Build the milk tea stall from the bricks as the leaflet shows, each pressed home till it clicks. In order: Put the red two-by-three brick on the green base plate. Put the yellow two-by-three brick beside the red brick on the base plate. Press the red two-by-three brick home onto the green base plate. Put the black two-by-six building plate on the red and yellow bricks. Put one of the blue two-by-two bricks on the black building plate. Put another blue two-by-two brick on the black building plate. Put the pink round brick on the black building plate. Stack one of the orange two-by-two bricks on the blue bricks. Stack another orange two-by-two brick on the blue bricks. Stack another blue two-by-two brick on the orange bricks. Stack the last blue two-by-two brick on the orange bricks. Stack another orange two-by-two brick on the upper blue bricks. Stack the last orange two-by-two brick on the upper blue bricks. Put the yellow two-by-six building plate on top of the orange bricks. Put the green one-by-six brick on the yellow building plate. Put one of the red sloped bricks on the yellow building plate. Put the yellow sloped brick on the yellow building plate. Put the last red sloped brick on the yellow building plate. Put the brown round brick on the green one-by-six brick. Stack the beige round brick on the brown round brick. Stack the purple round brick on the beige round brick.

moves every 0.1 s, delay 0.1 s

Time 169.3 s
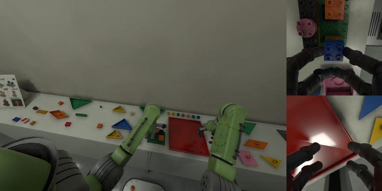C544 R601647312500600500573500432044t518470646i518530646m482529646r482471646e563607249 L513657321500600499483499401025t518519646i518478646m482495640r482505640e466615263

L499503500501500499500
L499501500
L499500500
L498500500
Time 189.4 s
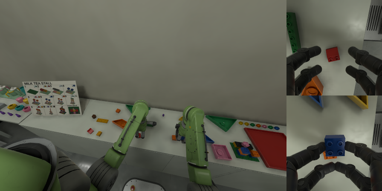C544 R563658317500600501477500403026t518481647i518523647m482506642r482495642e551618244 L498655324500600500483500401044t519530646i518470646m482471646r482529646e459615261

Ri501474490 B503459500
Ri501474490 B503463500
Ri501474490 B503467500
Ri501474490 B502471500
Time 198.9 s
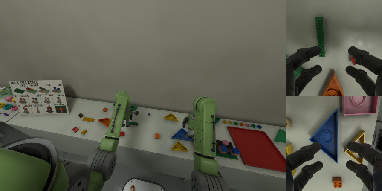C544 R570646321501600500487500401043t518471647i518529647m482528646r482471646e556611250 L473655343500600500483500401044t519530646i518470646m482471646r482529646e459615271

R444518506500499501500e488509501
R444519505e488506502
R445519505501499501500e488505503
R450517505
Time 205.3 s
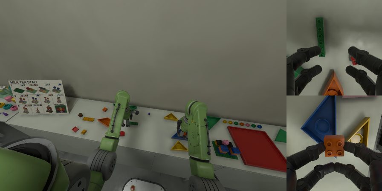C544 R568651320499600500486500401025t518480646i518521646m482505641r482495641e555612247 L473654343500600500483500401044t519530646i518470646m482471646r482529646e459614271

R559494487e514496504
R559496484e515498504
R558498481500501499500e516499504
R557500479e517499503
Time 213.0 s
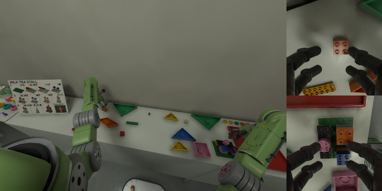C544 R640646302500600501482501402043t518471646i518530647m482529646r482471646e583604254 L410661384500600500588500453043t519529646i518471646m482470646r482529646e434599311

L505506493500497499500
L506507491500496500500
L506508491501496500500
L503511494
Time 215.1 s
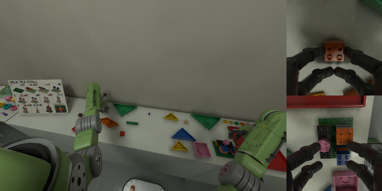C544 R640646302500600501482501402043t518471646i518530647m482529646r482471646e583604254 L413670381500600500591500458026t519521646i518479646m482494640r482505640e436604307

Lr500480489
Li500539480
hold
L500498499
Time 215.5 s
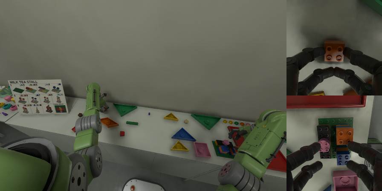C544 R640646302500600501482501402043t518471646i518530647m482529646r482471646e583604254 L413670381500600500591500458025t518520646i518479646m482495641r482505641e436604307

L500496499
L500491499
L500486498
L500480499
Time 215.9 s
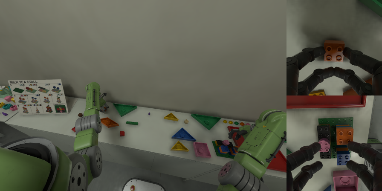C544 R640646302500600501482500402043t518471646i518530647m482529646r482471646e583604254 L413668381500600500591500458025t518520646i518479646m482495641r482505641e436604307

L500477498
L499478499
L500483499
L500488499
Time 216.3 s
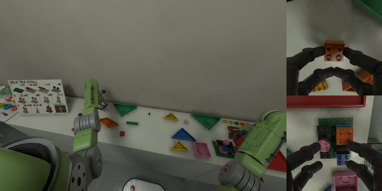C544 R640646302500600501482501402043t518471646i518530647m482529646r482471646e583604254 L413660381500600501591500458025t518520646i518479646m482495641r482505641e436600307

hold
hold
Lt501472487i499539479r500479487
hold
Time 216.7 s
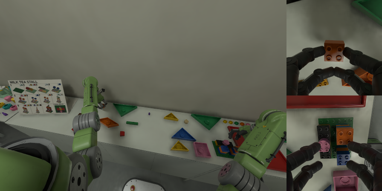C544 R640646302500600501482500402043t518471646i518530647m482529646r482471646e583604254 L413657381500600500591500458025t518520646i518479646m482495641r482505641e436599307

R500496499 L500499499
R500489499 Li499539479
R499483500 Li499539479
R499482500 Li499539479
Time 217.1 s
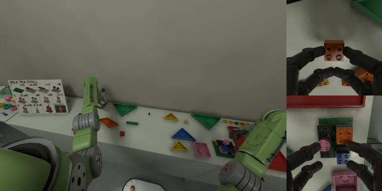C544 R640645302500600501482501402043t518471646i518530647m482529646r482471646e583603254 L413657381500600500591500458025t519520646i518479646m482495641r482505641e436598307

R499486499 Li499539479
R500492499 Li499539479
Li499539479
Li499539479
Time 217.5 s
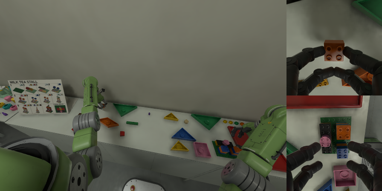C544 R640639302500600501482501402043t518471646i518530647m482529646r482471646e583599255 L413657381500600500591500458025t519520646i518479646m482495641r482505641e436598307

Li499539479
Li499539479 B500498500
Li499539479 B500491500
Li499539479 B500482500
Li499539479 B500472500
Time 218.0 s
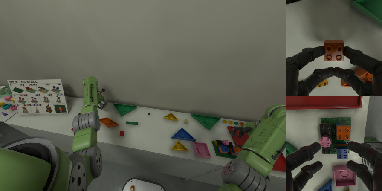C544 R641639302500600500482500402043t518471646i518530647m482529646r482471646e584599254 L413657381500600500591500458025t519520646i518479646m482495641r482505641e437598307

Li499539479 B500463500
Li499539479 B500455500
Li499539479 B500449501
Li499539479 B500443501
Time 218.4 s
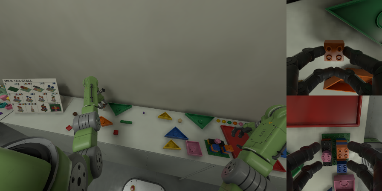C544 R641639302500600501482500402043t518471646i518530647m482529646r482471646e584599255 L414657381500600500591500458025t519520646i518479646m482495641r482505641e437598307

Li499539479 B500439500
Li499539479 B500437500
Li499539479 B500435500
Li499539479 B500436501
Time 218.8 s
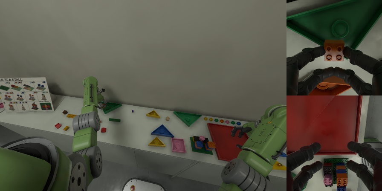C544 R640639302500600501482501402043t518471646i518530647m482529646r482471646e584599255 L413657381500600500591500458025t519520646i518479646m482495641r482505641e436598307

Li499539479 B500437501
Li499539479 B500441500
Li499539479 B500446500
Li499539479 B500452500
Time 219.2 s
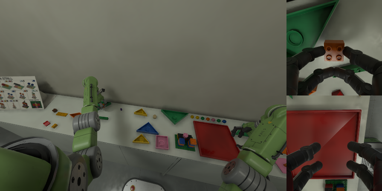C544 R640639302499600501482501402043t518471646i518530647m482529646r482471646e582599255 L412657381500600500591500458025t519520646i518479646m482495641r482505641e435598307

Li499539479 B500459501
Li499539479 B500468500
Li499539479 B500477500
Li499540479 B500487500
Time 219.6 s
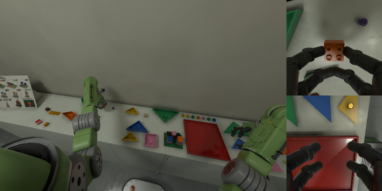C544 R639639302499600501482501402043t518471646i518530647m482529646r482471646e582599255 L412657381500600500591500458025t519520646i518479646m482495641r482505641e434598308

Li499540479
Li499539479
Li499539479
Li499540479
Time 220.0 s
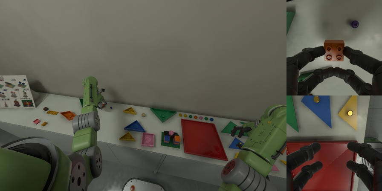C544 R640639302500600501482501402043t518471646i518530647m482529646r482471646e582599255 L412657381500600500591500458025t519520646i518479646m482495641r482505641e435598307

Li499540479
hold
hold
hold
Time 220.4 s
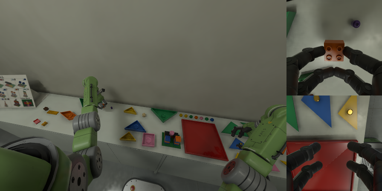C544 R640639302500600501482500402043t518471646i518530647m482529646r482471646e583599255 L413657381500600500591500458025t519520646i518479646m482495641r482505641e436598307

hold
L508499494500502500500
L520498488500505500500
L533497482500509500500
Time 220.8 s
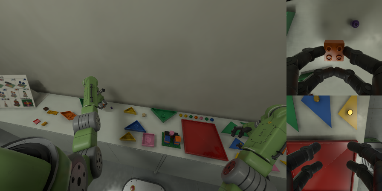C544 R640639302500600501482500402043t518471646i518530647m482529646r482471646e583599255 L414657381500600500590500457025t519520646i518479646m482495641r482505641e437599306

L542496478500512500500
L550496473500515500500
L554496470499516500500
L556496470499517500500e523508473
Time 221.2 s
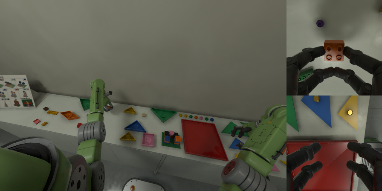C544 R640639302500600501482500402043t518471646i518530647m482529646r482471646e583599255 L431656372500600502582501443025t519520646i518479646m482495641r482505641e445604296

L556495470499517499500e521507474
L556495470498517499500
L557495470498517499500
Re500499501 L557496470499517499500e516506479
